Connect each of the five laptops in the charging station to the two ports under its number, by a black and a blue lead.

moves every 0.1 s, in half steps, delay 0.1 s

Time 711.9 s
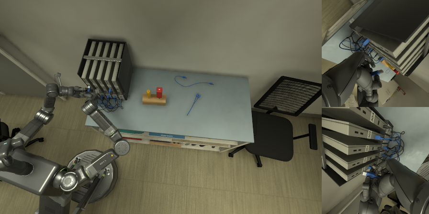C569 R373770379426520564544587524000t518540605i520554608m507545563r490543556l478542551e439773287 L379768382600497500498406466013t517473607i518435607m506456573r490459563l478460556e287803344

L489498499r500500502l500500502
R499498497 L479498498t500499499m500500501r500500502l500500502
R508498498 L456502493504504500500i500499500r500500502e462512503
R520498497 L444504486512508499500l501500501e433512507
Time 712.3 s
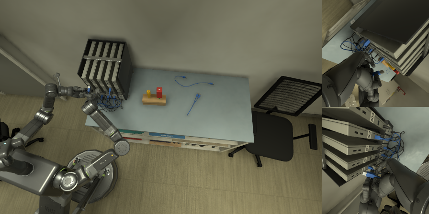C569 R374770379426520564544587524000t517540605i520554608m507545563r490543556l478542551e440773286 L375768382600498499497407464012t517472606i518434607m506457574r490459565l478460558e285804345

R546510491494498499500e519498474 L460514469530520498500l501500501e429522501
R568524479488496498500 L494522452548532496500
R588538470481496497500 L523526440556542496500
R597548463479494498500 L534526436559544495500
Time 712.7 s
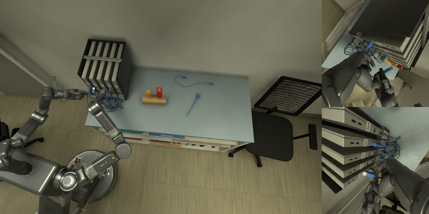C569 R388776375425526561544588517000t517540605i520554608m507545563r490543556l478542551e444774280 L374773372597499477485421440012t517472606i518434607m506456574r490459566l479460559e275810343

R596552461477494497500 L536524437559542495500
R596554461477494497500 L536526437560542494500
R591552469477494497500 L534522436560542494500
R584550483479494498500 L535524435559542495500
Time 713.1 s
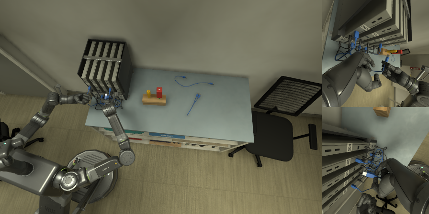C569 R404785369423535554545589507000t517540605i520554608m507545563r490543556l478542551e449776271 L380778361589508455466446423012t517472606i518434607m506456574r490459566l479460559e274814341

R561540512483496498500 L537524436559542495500
R539530541490498497500 L537524436559542495500
R518516555 L535522435561544496500
R506508553e475492546 L535520435559542495500e512482511
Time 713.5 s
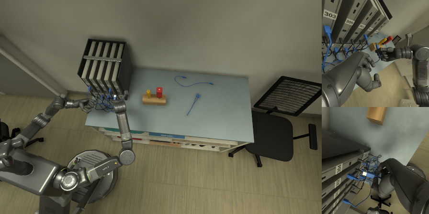C569 R414793375422540549546589501000t517540605i520554608m507545563r490543556l478542551e446777276 L387784346572530438440482422012t517472606i518434607m506456574r490459566l479460559e276815340

R501502541e481490535 L536520433560542494500e510468519
R500500530 L537522431560542494500
R500496518 L534520432559542495500
L535520430559542495500
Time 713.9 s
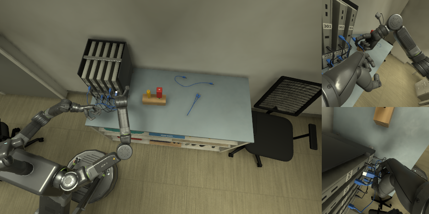C569 R414793381423540549546589501000t517540605i520554608m507545563r490543556l478542551e443775281 L393789335558550435422509438012t517472606i518434607m506456574r490459566l479460559e280810343

L528518443549534497500
L521512457538526497500
L509506475522514498500
L501500489
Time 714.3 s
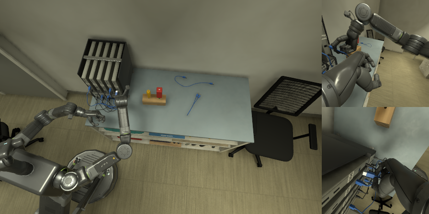C569 R414793381423540549546589501000t517540605i520554608m507545563r490543556l478542551e443775281 L398792326547566441413525458012t517472606i518434607m506456574r490459566l479460559e285807343

R496498498
hold
L498498499
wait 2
L499498497
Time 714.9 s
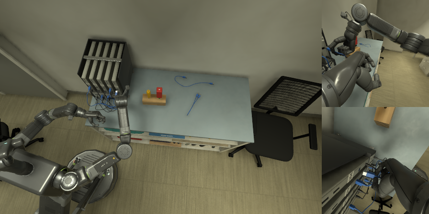C569 R414793381423540549546589501000t517540605i520554608m507545563r490543556l478542551e443775281 L398793326547566441413525458012t517472606i518434607m506456574r490459566l479460559e286807343

hold
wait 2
R496498503496506498500
R494500506491512495500
R493502510488516496500
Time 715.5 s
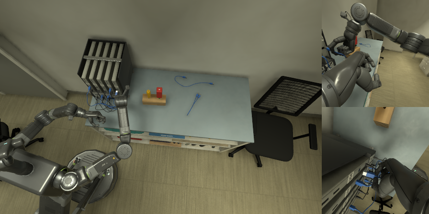C569 R414793382425542551547588497000t517540605i520554608m507545563r490543556l478542551e442775282 L398793326547566441413525458012t517472606i518434607m506456574r490459566l479460559e286807343

R494502508488516496500
R495502504
R496500500496504498500
hold
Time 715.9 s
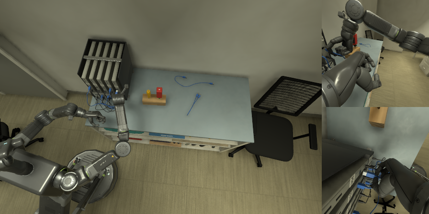C569 R414794383429546554548587489000t517540605i520554608m507545563r490543556l478542551e441773284 L398793326547566441413525458012t517472606i518434607m506456574r490459566l479460559e286807343

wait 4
R496496500
hold
hold
hold
R497498501499500502500
R498498504501500503500
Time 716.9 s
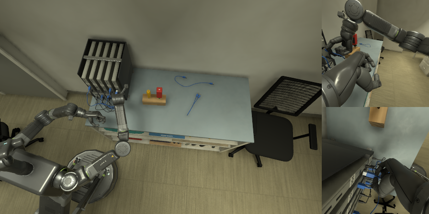C569 R413794383429546554548587489000t517540605i520554608m507545563r490543556l478542551e441773285 L398793326547566441413525458012t517472606i518434607m506456574r490459566l479460559e286807343

R499498506
R498498508501500503500
R498498508
R496496507
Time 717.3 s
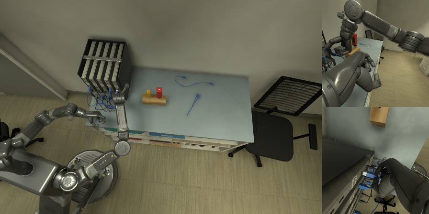C569 R414794385428544554546588489000t517540605i520554608m507545563r490543556l478542551e440774286 L398793326547566441413525458012t517472606i518434607m506456574r490459566l479460559e286807343

R497496505
R500496504
R501496503
R501494503
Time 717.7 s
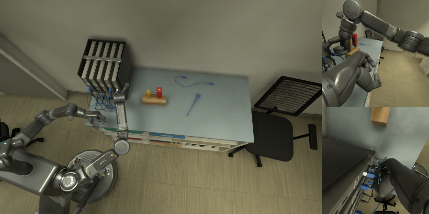C569 R414794386428544554546588489000t517541604i520554608m507545563r490543556l478542551e439773287 L398793326547566441413525458012t517472606i518434607m506456574r490459566l479460559e286807343

R501492503
R503490504
R503488506
R503488511
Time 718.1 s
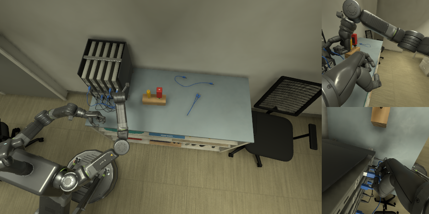C569 R415793386428545554546588489000t516542604i520554608m507545563r490543556l478542551e439773287 L398793326547566441413525458012t517472606i518434607m506456574r490459566l479460559e286807343

hold
hold
hold
R497492505
R496490507
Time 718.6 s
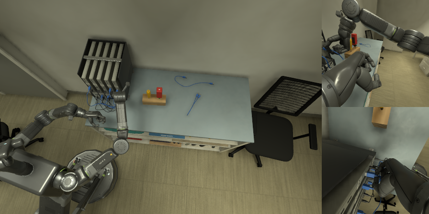C569 R415793387428545554546588489000t517542603i520554608m507545563r490543556l478542551e438772288 L398793326547566441413525458012t517472606i518434607m506456574r490459566l479460559e286807343

R498488508
R501488507
R500490509
hold
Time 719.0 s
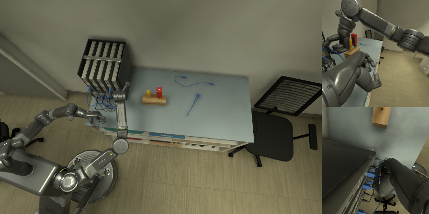C569 R415792387428545554546588488000t517543603i520554608m507545563r490543556l478542551e438772289 L398793326547566441413525458012t517472606i518434607m506456574r490459566l479460559e286807343

hold
R495494513
R493494517
R494494520503498499500
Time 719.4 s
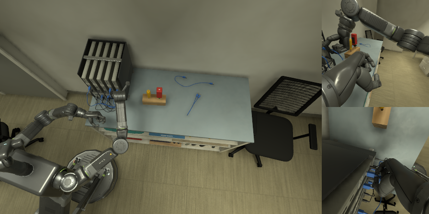C569 R415792388429545554546588488000t517543603i519554607m507545563r490543556l478542551e437772290 L398792326547566441413525458012t517472606i518434607m506456574r490459566l479460559e286807343

R493494521
hold
R497492514
R497492510
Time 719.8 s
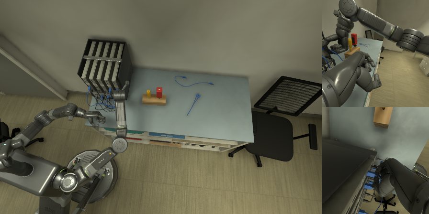C569 R414792388428545553546588488000t516543603i520553607m507545563r490543556l478542551e436771291 L398792326547566441413525458012t517472606i518434607m506456574r490459566l479460559e286807343

R498492504
R498492499
R498492495
R498492495
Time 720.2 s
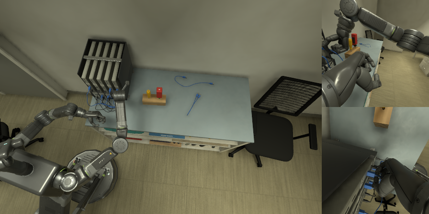C569 R414792388428545554547588489000t517543604i520553607m507545563r490543556l478542551e437772290 L398793327547566441413525458012t517472606i518434607m506456574r490459566l479460559e286807343

hold
L497496496
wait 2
Rt502506497i501491495m500500501
Rt501498500i500500498m500499505r500499502l501498502
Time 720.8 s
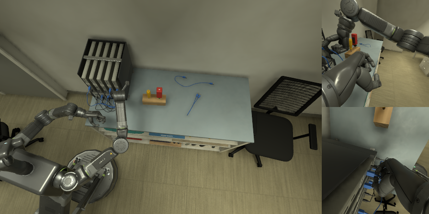C569 R414792388428544553546588489000t517543604i520553607m507545563r490543556l478542551e437772289 L398793326547566441413525458012t517472606i518434607m506456574r490459566l479460559e286807343

Rt500489503i498509500m500498508r500498505l501498505
Rt500486502i498512500m500500506r500498509l501498508
Rt499487502i498511500m499500508r500499508l500499506
Rt500494500m499501508
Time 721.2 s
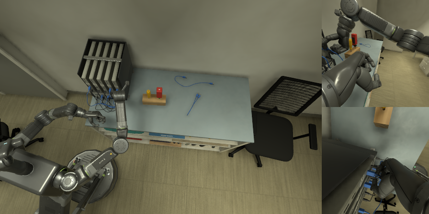C569 R415791388428544554547588490010t517529607i518565608m506543572r490540565l479539559e438772289 L398793326547566441413525458012t517472606i518434607m506456574r490459566l479460559e286807343

Ri499502500m499500507r500500503l500500501
Ri500499500m500501505r500500501l500500501
hold
hold
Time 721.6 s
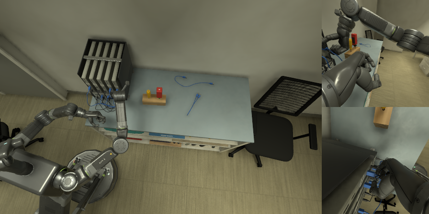C569 R415792388428545553547588490011t518529606i518566608m506543577r490540567l479539560e437772289 L398793326547566441413525458012t517472606i518434607m506456574r490459566l479460559e286807343

hold
Rm500501501
hold
Rm500501500
hold
Rm500501499
hold
R496498500m500500499
hold
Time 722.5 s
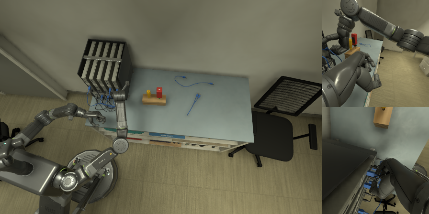C569 R414792388428545553547588490011t518529606i518566608m506544575r490540567l479539560e437772289 L398793326547566441413525458012t517472606i518434607m506456574r490459566l479460559e286807343

hold
R496498498
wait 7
R496498500
hold
hold
R496498498
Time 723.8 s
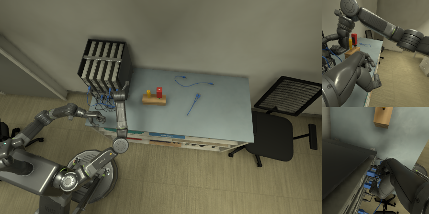C569 R414792388428545553547588490011t518529606i518565608m506544574r490540567l479539560e437772289 L398793326547566441413525458012t517472606i518434607m506456574r490459566l479460559e286807343

Rm500500501
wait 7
R496498500
hold
hold
R496498498
hold
hold
hold
hold
hold
hold
R496500500
hold
hold
hold
R496498498
R497496496
R507492490
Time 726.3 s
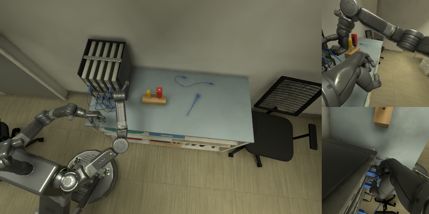C569 R414792388428545553547588490011t518529606i518565608m506543574r490540567l479539560e437772289 L398793326547566441413525458012t517472606i518434607m506456574r490459566l479460559e286807343

R519484481
R529476463504496497500
R532472440507490490500
R522476416512480482500m500500499e549498424
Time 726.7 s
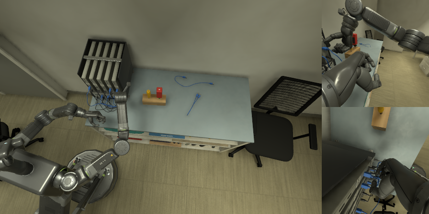C569 R420789380428546552550586494011t518529606i518565608m506544575r490540567l479539560e442772284 L398793326547566441413525458012t517472606i518434607m506456574r490459566l479460559e286807343

R507484397517468473500e554502407
R493492399519464474500
R489496415517470477500
R491496445511480483500
